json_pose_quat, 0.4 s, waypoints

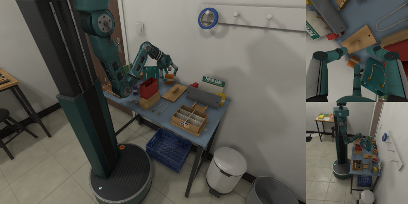R 319 322 213, 25 33 -91, -96 -2 -27, 54, tips 0 -35 152, 31 18 153, -31 18 152. Base. Camera 474 -566 680, -23 76 -61, 96 28 -2
{"arm": {"position": [0.319, 0.322, 0.213], "rotation": [0.210, -0.715, 0.666, 0.020], "gripper": 0.054, "thumb": [0.000, -0.035, 0.152], "index": [0.031, 0.018, 0.153], "middle": [-0.031, 0.018, 0.152]}, "base": [0.000, 0.000, 0.000]}

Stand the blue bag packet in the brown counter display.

{"arm": {"position": [0.192, 0.405, 0.231], "rotation": [0.186, -0.701, 0.681, 0.102], "index": [0.030, 0.018, 0.152], "middle": [-0.030, 0.018, 0.152]}}
